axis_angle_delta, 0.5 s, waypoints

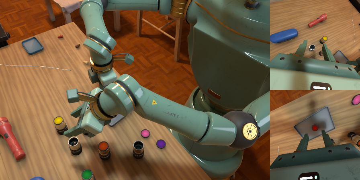R 517 -234 83, 1 0 -100, 29 96 1, 46. L 691 -155 166, 43 -55 -71, -79 -62 0, 52. Camera 825 218 741, -45 -45 -77, -71 70 0

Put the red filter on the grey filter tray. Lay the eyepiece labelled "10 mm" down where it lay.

right position: 0.0 0.0 2.3; rotation: -0.14 0.98 -0.13 0.3
left position: 0.0 0.0 0.0; rotation: 0.31 -0.92 0.22 0.1
